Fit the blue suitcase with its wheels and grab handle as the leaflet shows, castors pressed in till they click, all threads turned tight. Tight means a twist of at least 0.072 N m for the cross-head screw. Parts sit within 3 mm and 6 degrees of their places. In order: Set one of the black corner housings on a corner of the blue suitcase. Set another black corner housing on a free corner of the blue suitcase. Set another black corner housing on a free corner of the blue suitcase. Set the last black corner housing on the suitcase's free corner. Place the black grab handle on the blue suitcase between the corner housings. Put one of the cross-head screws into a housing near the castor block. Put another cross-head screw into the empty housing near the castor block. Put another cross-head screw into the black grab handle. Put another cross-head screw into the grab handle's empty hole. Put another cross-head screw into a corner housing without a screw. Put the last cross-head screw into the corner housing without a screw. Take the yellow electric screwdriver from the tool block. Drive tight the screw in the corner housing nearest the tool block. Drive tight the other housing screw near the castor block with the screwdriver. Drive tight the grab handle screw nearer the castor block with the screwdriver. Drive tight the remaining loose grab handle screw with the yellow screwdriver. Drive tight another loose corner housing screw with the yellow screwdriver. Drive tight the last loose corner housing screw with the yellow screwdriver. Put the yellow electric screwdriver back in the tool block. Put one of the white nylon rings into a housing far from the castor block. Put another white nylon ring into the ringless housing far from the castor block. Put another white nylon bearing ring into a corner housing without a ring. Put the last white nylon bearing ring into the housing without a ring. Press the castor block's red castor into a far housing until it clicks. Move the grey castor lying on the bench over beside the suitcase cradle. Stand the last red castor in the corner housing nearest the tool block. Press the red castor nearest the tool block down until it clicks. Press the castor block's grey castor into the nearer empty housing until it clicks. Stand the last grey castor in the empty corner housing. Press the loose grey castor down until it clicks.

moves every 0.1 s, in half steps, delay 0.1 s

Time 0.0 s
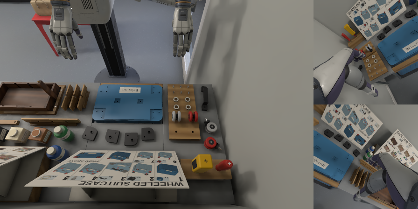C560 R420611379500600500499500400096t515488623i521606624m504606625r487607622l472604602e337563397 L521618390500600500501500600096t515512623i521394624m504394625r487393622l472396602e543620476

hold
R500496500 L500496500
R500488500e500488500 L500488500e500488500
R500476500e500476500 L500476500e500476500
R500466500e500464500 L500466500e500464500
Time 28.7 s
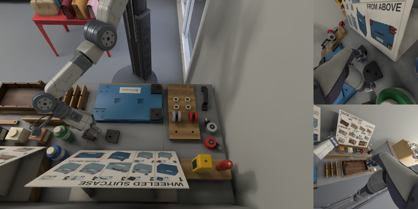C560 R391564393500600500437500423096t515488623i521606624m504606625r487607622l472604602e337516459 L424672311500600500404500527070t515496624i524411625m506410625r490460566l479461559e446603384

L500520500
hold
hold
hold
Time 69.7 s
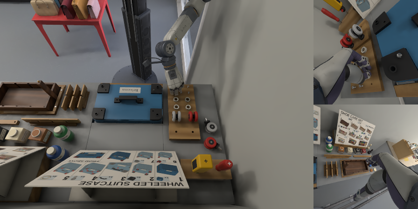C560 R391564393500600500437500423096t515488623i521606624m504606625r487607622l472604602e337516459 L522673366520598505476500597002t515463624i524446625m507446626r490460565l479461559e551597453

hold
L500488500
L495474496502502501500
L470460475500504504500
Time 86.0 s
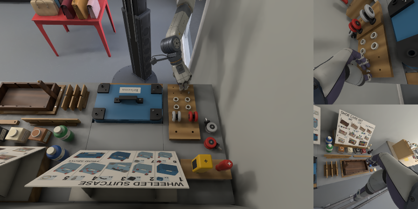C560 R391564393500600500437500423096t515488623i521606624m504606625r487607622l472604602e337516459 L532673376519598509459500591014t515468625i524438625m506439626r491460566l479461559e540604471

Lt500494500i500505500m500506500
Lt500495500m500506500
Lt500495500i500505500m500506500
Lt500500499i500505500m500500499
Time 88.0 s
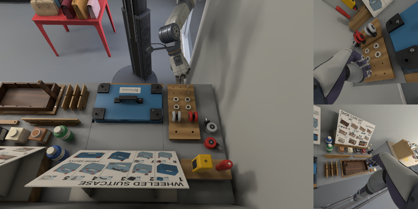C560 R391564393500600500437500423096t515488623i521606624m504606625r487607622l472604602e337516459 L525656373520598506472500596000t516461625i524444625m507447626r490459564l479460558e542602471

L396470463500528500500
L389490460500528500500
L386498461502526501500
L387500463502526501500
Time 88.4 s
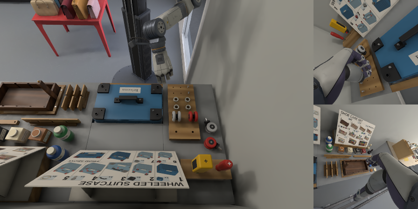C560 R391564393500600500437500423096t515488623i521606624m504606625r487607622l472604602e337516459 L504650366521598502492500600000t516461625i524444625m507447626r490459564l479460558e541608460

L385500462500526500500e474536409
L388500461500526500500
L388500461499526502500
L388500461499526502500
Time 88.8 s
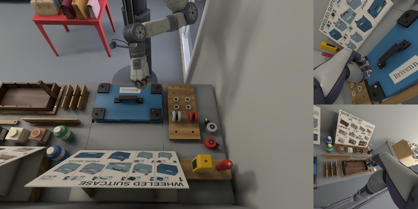C560 R391564393500600500437500423096t515488623i521606624m504606625r487607622l472604602e337516459 L480650358521598498510500599000t516461625i524444625m507447626r490459564l479460558e535616441

L387502463499526502500
L391510463502526501500
L401524467502524501500
L433544478499516502500
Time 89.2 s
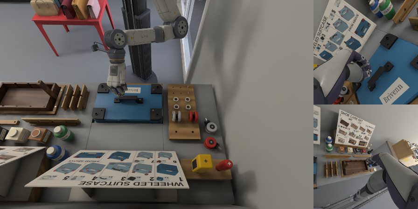C560 R391564393500600500437500423096t515488623i521606624m504606625r487607622l472604602e337516459 L458651350521598495528499596000t516461625i524444625m507447626r490459564l479460558e523623424

L465556490499508502500
L490538498
L497514501
L500502500
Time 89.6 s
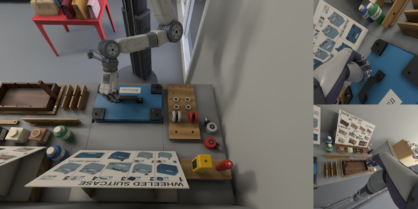C560 R391564393500600500437500423096t515488623i521606624m504606625r487607622l472604602e337516459 L451660348520598493534500594000t516461625i524444625m507447626r490459564l479460558e517625421

hold
hold
L500506515
L501514527
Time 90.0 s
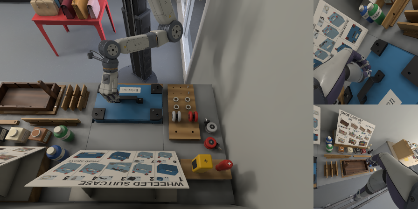C560 R391564393500600500437500423096t515488623i521606624m504606625r487607622l472604602e337516459 L450660348520598493533500594000t516461625i524444625m507447626r490459564l479460558e517625422

L500518529
L501518518
L498514508
L499510502
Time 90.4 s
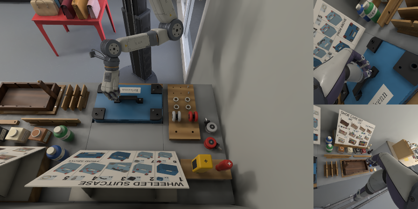C560 R391564393500600500437500423096t515488623i521606624m504606625r487607622l472604602e337516459 L450663353520598493534500594000t516461625i524444625m507447626r490459564l479460558e517626426

L500506500e506498496
hold
hold
hold
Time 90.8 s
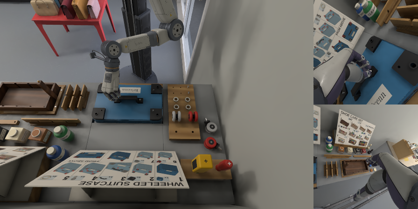C560 R391564393500600500437500423096t515488623i521606624m504606625r487607622l472604602e337516459 L450664353520598493534500594000t516461625i524444625m507447626r490459564l479460558e518626426

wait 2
L499502497
L499506497
L500508500
hold
L500502500
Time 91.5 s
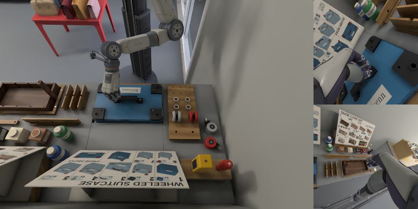C560 R391564393500600500437500423096t515488623i521606624m504606625r487607622l472604602e337516459 L450665353520598493533500594000t516461625i524444625m507447626r490459564l479460558e518626426

hold
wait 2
L500502500t499498500i500501500m500501500
L500504500t500499500i500501500m500501500
Lt500502500i500498500m500498500
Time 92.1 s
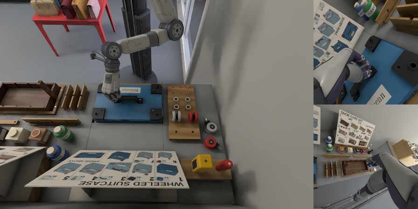C560 R391564393500600500437500423096t515488623i521606624m504606625r487607622l472604602e337516459 L450666353520598493534500594000t516461625i524444625m507447626r490459564l479460558e518626426

Lt500504500i500495500m500496500
Lt500508499i500492499m500491499r500500501
Lt500506499l500500501
Li500499500m500496499
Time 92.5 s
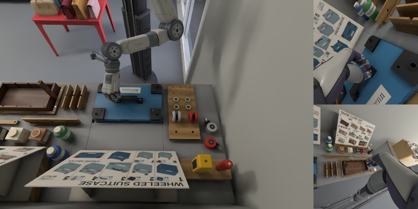C560 R391564393500600500437500423096t515488623i521606624m504606625r487607622l472604602e337516459 L450666353520598493534500594008t516465625i524440625m507442626r490459564l479460558e518626426

Lt499501500r500501501
L500496500t499502500i500500501m500498500l500501501
L500490500i500499500
L504466502
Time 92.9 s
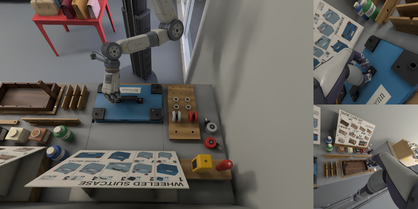C560 R391564393500600500437500423096t515488623i521606624m504606625r487607622l472604602e337516459 L450666353520598493533500594016t515469624i524438625m507438625r490460565l479460559e518626426

L512434503500498500500t500501500
L538420509500492500500
L574434516500484500500
L605460526500476500500
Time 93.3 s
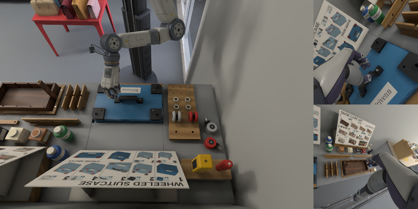C560 R391564393500600500437500423096t515488623i521606624m504606625r487607622l472604602e337516459 L453655354520598494531500595019t515470624i524437625m507436625r490460566l478461559e520624425

L618484530500474500500
L622496532500472500500
L620500531501472498500
L623500530501472498500e549456584
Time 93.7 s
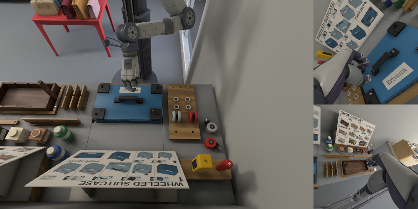C560 R391564393500600500437500423096t515488623i521606624m504606625r487607622l472604602e337516459 L476649359520598497514500599019t515470624i524437625m507436625r490460566l478461559e533618438

L621500529501472498500e541454583
L623504530501472498500e529454584
L620508531498472499500e517458583
L621520529498470499500e510464579
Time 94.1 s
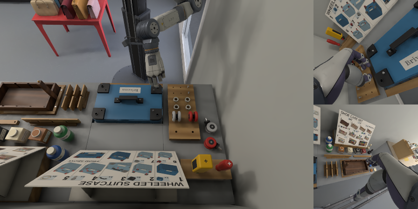C560 R391564393500600500437500423096t515488623i521606624m504606625r487607622l472604602e337516459 L502649366520598502494499600019t515470624i524437625m507436625r490460566l478461559e541609455

L615534529500470500500
L613548528501472498500
L605560526501472498500
L595560524501474498500
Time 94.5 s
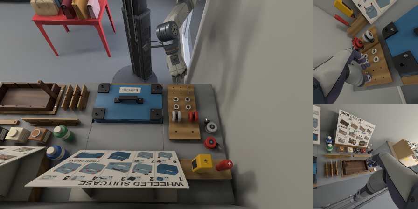C560 R391564393500600500437500423096t515488623i521606624m504606625r487607622l472604602e337516459 L526656372519598506474500596019t515470624i524437625m507436625r490460566l478461559e542603470

L573550518500480500500
L550534512498488499500
L523516506498494499500
L508506502
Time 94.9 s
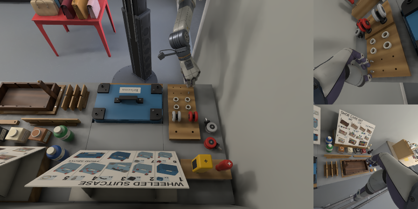C560 R391564393500600500437500423096t515488623i521606624m504606625r487607622l472604602e337516459 L541666376519598509461499592019t515470624i524437625m507436625r490460566l478461559e539603475

hold
hold
hold
L499510497
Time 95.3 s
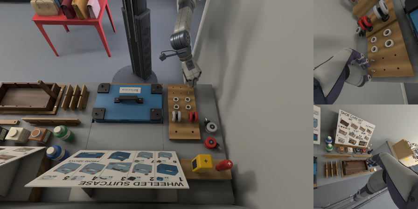C560 R391564393500600500437500423096t515488623i521606624m504606625r487607622l472604602e337516459 L543667376519598508459500591019t515470624i524437625m507436625r490460566l478461559e539603475

L498522495501498498500e499510488
L498530495e496512489
L499528497e494510495
L499518502e494506499
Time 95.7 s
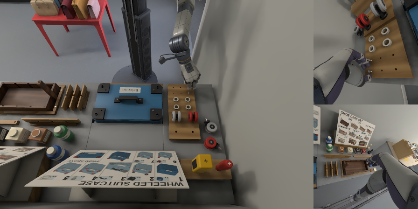C560 R391564393500600500437500423096t515488623i521606624m504606625r487607622l472604602e337516459 L542671375520598509458500591019t515470624i524437625m507436625r490460566l478461559e538605474

Le497502501
hold
L500500500
hold
Lt500495500i500505500m500505500
hold
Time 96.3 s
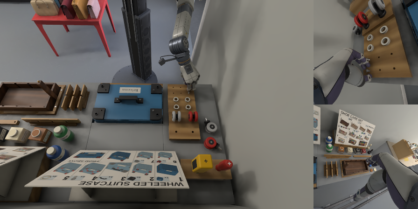C560 R391564393500600500437500423096t515488623i521606624m504606625r487607622l472604602e337516459 L542673376519598509458500591019t515470624i524437625m507436625r490460566l478461559e537606473

Li500505500m500505500
Lt500496500i500506500m500505500
Lt500496500i500505500m500505500
Lt500496500i500506500m500505500
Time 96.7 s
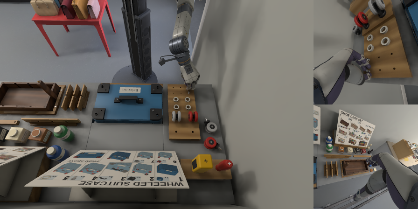C560 R391564393500600500437500423096t515488623i521606624m504606625r487607622l472604602e337516459 L542673376520598509458500591008t515465624i524442626m507442625r490460566l478461559e537606473

Lt500496500i500505500m500506500
Lt500498499i499501499m499501499
Lr500499499l501500499
Lr500499498
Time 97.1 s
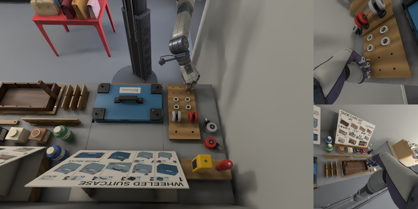C560 R391564393500600500437500423096t515488623i521606624m504606625r487607622l472604602e337516459 L542673376520598509458500591001t515463625i524448626m507446626r490460566l478461559e537606473

Li500499500l501499498
hold
hold
L500486500t500499500i500501500
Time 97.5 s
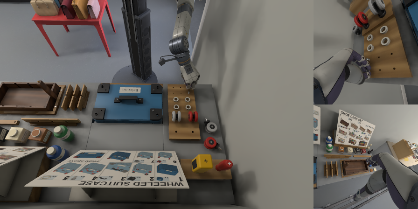C560 R391564393500600500437500423096t515488623i521606624m504606625r487607622l472604602e337516459 L542673376520598509458500591002t515463624i523446625m506444625r490459564l479461558e537606473

L496472500500502500500
L470458497499514502500
L438452496500528504500
L410450494500538504500e502494505
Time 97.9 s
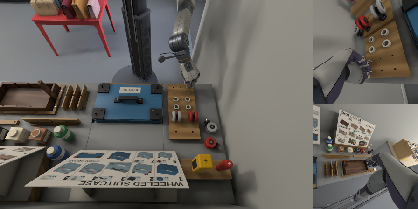C560 R391564393500600500437500423096t515488623i521606624m504606625r487607622l472604602e337516459 L540668375519598508461500592003t515463624i524447625m506444625r490459564l479460557e539603474

L398452492500542504500e497504501
L385462491498544504500t499499500e506502487
L385476491500544504500
L382488489500544504500
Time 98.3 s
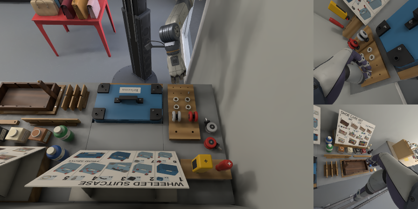C560 R391564393500600500437500423096t515488623i521606624m504606625r487607622l472604602e337516459 L520658374519598502489500599003t515463624i524447625m506444625r490459564l479460557e540602474

L383496490500544504500t500498499i500501500m500502500
L382500489501542507500
L381500491501542507500
L381500491502542505500
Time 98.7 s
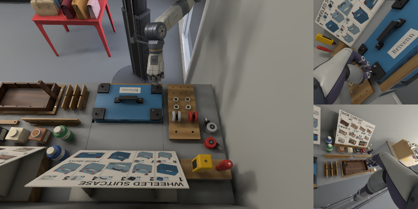C560 R391564393500600500437500423096t515488623i521606624m504606625r487607622l472604602e337516459 L495657372515599497521500598002t515463624i524447625m506445626r490459564l479460557e542605464

L382500489502544505500
L382500488502544505500
L382500489502544505500
L382502489503544503500
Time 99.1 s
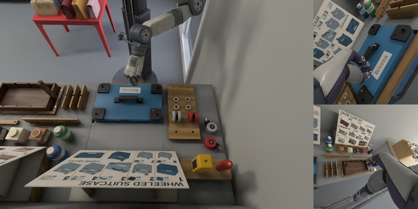C560 R391564393500600500437500423096t515488623i521606624m504606625r487607622l472604602e337516459 L471657370511599494549500587002t515463624i524447625m506445626r490459564l479460557e541611447

L385506491503542503500
L405518491503536503500
L433530493503528503500
L466524497501518503500
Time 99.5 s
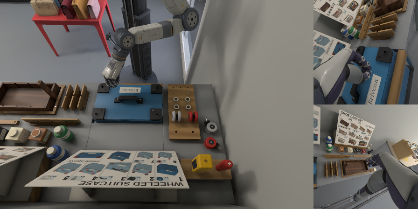C560 R391564393500600500437500423096t515488623i521606624m504606625r487607622l472604602e337516459 L448658368507599493572499569002t515463624i524447625m506445626r490459564l479460557e534616429

L489510499
hold
hold
hold
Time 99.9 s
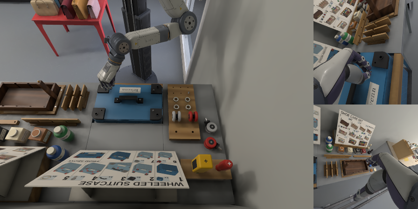C560 R391564393500600500437500423096t515488623i521606624m504606625r487607622l472604602e337516459 L443662367506600493578500563002t515463624i524447625m506445626r490459564l479460557e532617425

L480502500
L462504500
L459506499
L467506500502500501500
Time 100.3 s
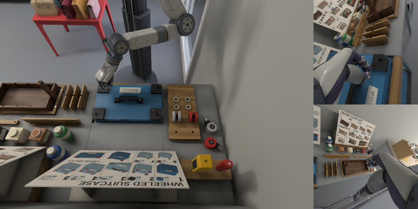C560 R391564393500600500437500423096t515488623i521606624m504606625r487607622l472604602e337516459 L440662367506600493577500563002t515463624i524447625m506445626r490459564l479460557e529619424

L478506499
L489506499
L496506500
L497506501
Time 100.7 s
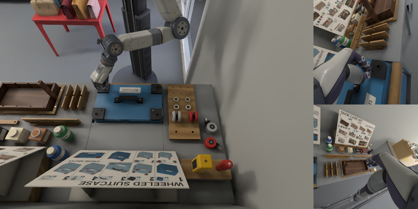C560 R391564393500600500437500423096t515488623i521606624m504606625r487607622l472604602e337516459 L435663367505600494577500563002t515463624i524447625m506445626r490459564l479460557e524622423

hold
hold
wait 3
L501500498
L503502499
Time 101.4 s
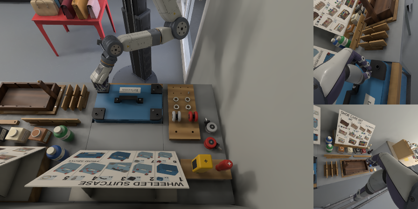C560 R391564393500600500437500423096t515488623i521606624m504606625r487607622l472604602e337516459 L434664367505600494577500563002t515463624i524447625m506445626r490459564l479460557e524622424

L503506499
L501508498
L500506500
L500504500
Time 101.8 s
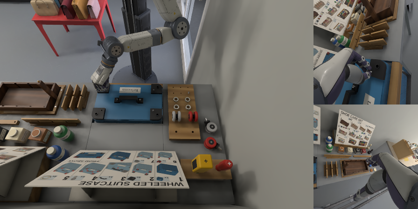C560 R391564393500600500437500423096t515488623i521606624m504606625r487607622l472604602e337516459 L435665367505600494577500563002t515463624i524447625m506445626r490459564l479460557e524622424

hold
hold
hold
Lt500499500m500501500
L500502500t500499500m500501500
